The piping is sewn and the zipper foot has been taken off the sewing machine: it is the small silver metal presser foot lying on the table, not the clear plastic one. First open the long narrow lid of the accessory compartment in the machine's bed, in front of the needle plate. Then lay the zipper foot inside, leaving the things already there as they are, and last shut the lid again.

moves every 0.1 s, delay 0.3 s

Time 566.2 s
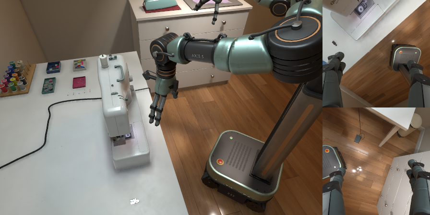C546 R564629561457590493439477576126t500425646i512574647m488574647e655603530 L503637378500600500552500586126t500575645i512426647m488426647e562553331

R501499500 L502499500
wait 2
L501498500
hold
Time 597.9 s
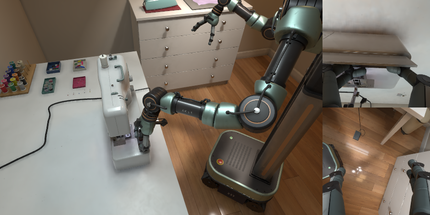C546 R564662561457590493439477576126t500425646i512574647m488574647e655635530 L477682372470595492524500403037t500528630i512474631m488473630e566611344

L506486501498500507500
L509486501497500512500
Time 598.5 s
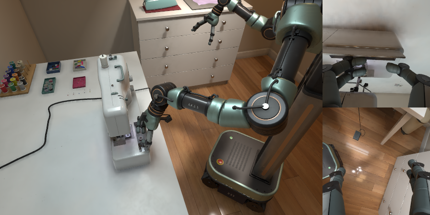C546 R564662561457590493439477576126t500425646i512574647m488574647e655635530 L480674372459591489524499403036t500527630i512474631m488474631e567602336

L513497504496500516500
L511502503497500515500
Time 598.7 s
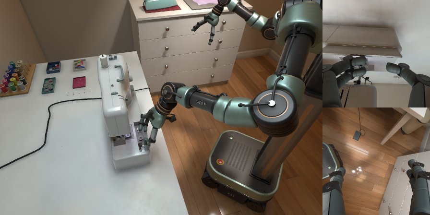C546 R564662561457590493439477576126t500425646i512574647m488574647e655635530 L482672373448584486524500403036t500527630i512474631m488474631e569597333

L509505501497500514500
L508506501497500510500
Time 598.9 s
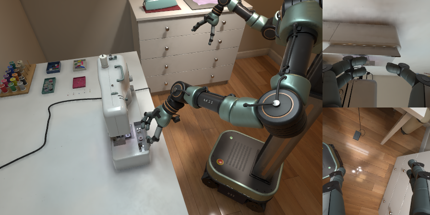C546 R564662561457590493439477576126t500425646i512574647m488574647e655635530 L484670374438577484524500403036t500527630i512474631m488474631e571595331

L505503501498500505500
hold
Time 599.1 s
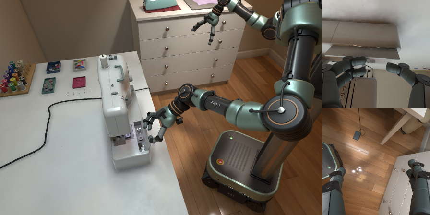C546 R564662561457590493439477576126t500425646i512574647m488574647e655635530 L486671374430570483524500403036t500527630i512474631m488474631e577600331

hold
hold
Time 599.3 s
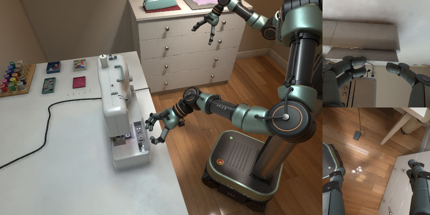C546 R564662561457590493439477576126t500425646i512574647m488574647e655635530 L487672375426565481524500403036t500527630i512474631m488474631e582605333

hold
hold
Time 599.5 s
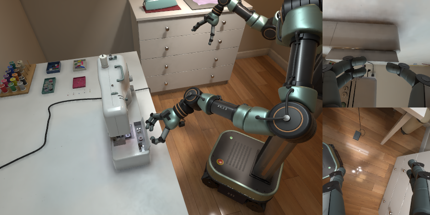C546 R564662561457590493439477576126t500425646i512574647m488574647e655635530 L487672375426564481524500403036t500527630i512474631m488474631e584607333

L501499499
hold
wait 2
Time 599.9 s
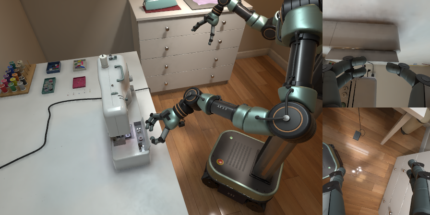C546 R564662561457590493439477576126t500425646i512574647m488574647e655635530 L487673375426564481524500403036t500527630i512474631m488474631e583607333

L497501499
L493502498
L489501497
L487500497
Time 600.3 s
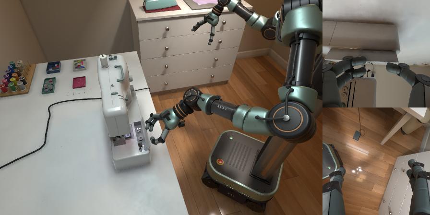C546 R564662561457590493439477576126t500425646i512574647m488574647e655635530 L487673374426564481524500403036t500527630i512474631m488474631e583606333

L486500496
L486500496
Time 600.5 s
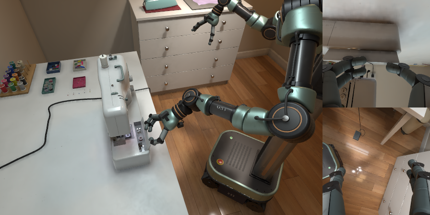C546 R564662561457590493439477576126t500425646i512574647m488574647e655635530 L485673374426564481524500403036t500527630i512474631m488474631e583608334

L486501496
L488503497
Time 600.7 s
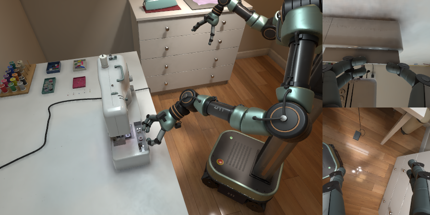C546 R564662561457590493439477576126t500425646i512574647m488574647e655635530 L483673373426564481524500403036t500527630i512474631m488474631e582608335

L490505497
L493507498
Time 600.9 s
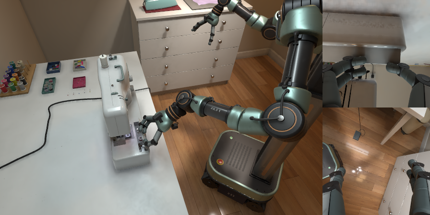C546 R564662561457590493439477576126t500425646i512574647m488574647e655635530 L479674372426564481524500403036t500527630i512474631m488474631e581609336

L496508499
L499508500
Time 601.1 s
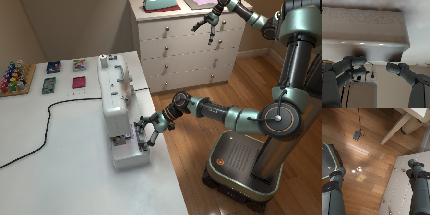C546 R564662561457590493439477576126t500425646i512574647m488574647e655635530 L476675372426565481524500403036t500527630i512474631m488474631e580611337

L501507500
L502509499
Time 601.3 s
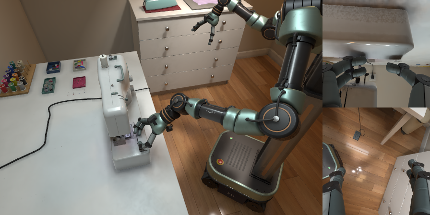C546 R564662561457590493439477576126t500425646i512574647m488574647e655635530 L475676371426565481524500403036t500527630i512474631m488474631e580613339

L502510498i500498501
L502511498i500497502
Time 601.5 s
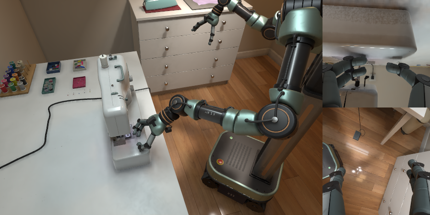C546 R564662561457590493439477576126t500425646i512574647m488574647e655635530 L474678371426564481524500403035t500527630i512475630m488474631e580615341

Li500496503
hold
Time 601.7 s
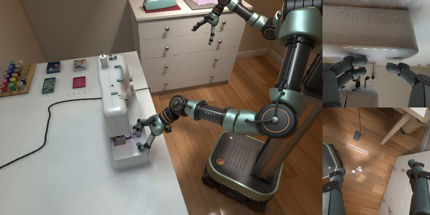C546 R564662561457590493439477576126t500425646i512574647m488574647e655635530 L474678372425564482524500403035t500527630i512476629m488474631e581616342

Li500494505
Li500493506
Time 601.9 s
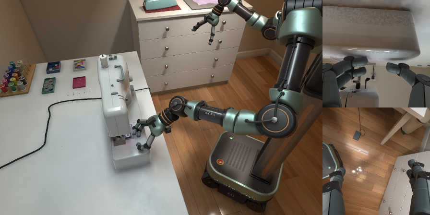C546 R564662561457590493439477576126t500425646i512574647m488574647e655635530 L473679372425564482524500403034t500527630i512477627m488474631e581616342

L505506496t500504500i500488506m500496500
L508495497t500509504i500475514m500488508
L513482500t500514512i500468519m500485515
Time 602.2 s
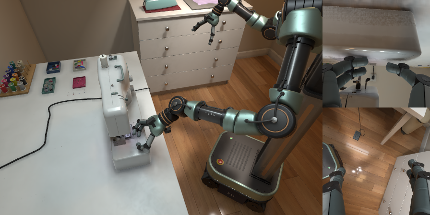C546 R564662561457590493439477576126t500425646i512574647m488574647e655635530 L473679372425564482524501403034t500527630i512477627m488474631e581616342

L518472506t500524515i500462515m500481514
L524467511i500482506m500487507
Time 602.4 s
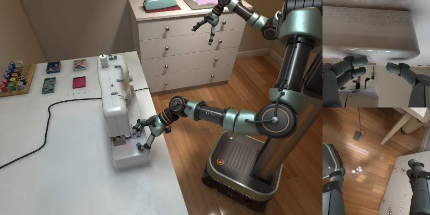C546 R564662561457590493439477576126t500425646i512574647m488574647e655635530 L474679372425564482524501403038t500529630i512475629m488472631e581616342

L532470517i500499501m500490503
L536475522i500508500m500494501
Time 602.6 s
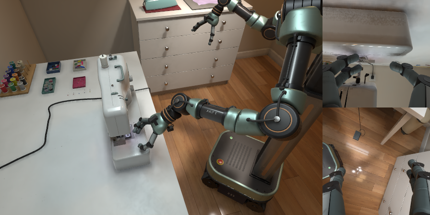C546 R564662561457590493439477576126t500425646i512574647m488574647e655635530 L477675372426565482524500403065t500538638i512451644m488460642e580612338

L537482524
L533488523
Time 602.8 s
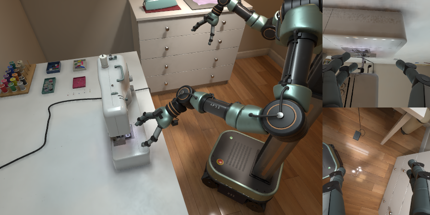C546 R564662561457590493439477576126t500425646i512574647m488574647e655635530 L482668375426564481524500403090t500552646i512439647m488452646e579605333

L521493514
L508497505
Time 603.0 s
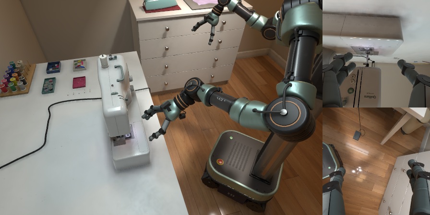C546 R564662561457590493439477576126t500425646i512574647m488574647e655635530 L489663380426564481524500403091t500554646i512444647m488448647e579601331

hold
hold
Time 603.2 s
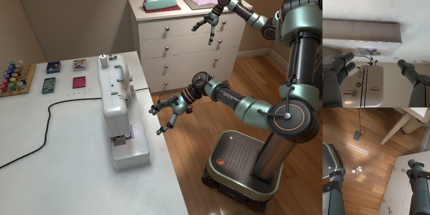C546 R564662561457590493439477576126t500425646i512574647m488574647e655635530 L496662384426564481524500403090t500554646i512446647m488447647e583604331

hold
hold
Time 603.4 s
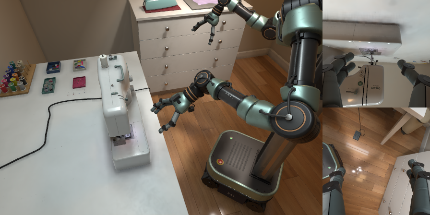C546 R564662561457590493439477576126t500425646i512574647m488574647e655635530 L497661385426564481524500403090t500554646i512446647m488447647e584605332

hold
hold
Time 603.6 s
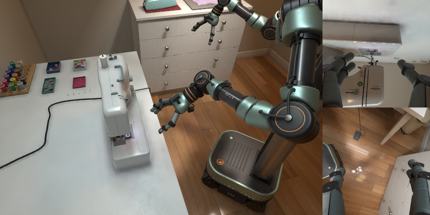C546 R564662561457590493439477576126t500425646i512574647m488574647e655635530 L496661384426564481524500403090t500554646i512446647m488447647e584605332

hold
hold
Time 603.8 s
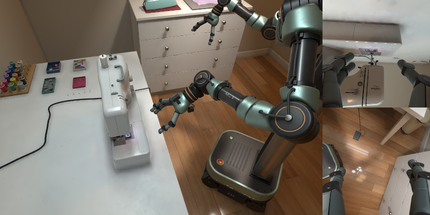C546 R564662561457590493439477576126t500425646i512574647m488574647e655635530 L496661384426564481524500403090t500554646i512446647m488447647e584605332

hold
hold
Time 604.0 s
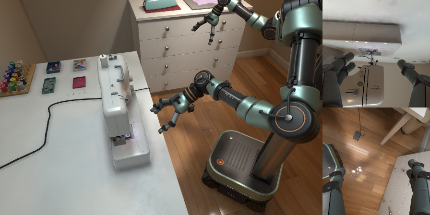C546 R564662561457590493439477576126t500425646i512574647m488574647e655635530 L496661384426564481524500403090t500554646i512446647m488447647e584605332

hold
hold
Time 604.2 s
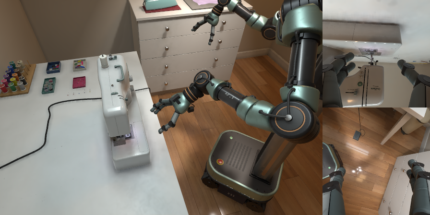C546 R564662561457590493439477576126t500425646i512574647m488574647e655635530 L496661384426564481524500403090t500554646i512446647m488447647e584605332

done
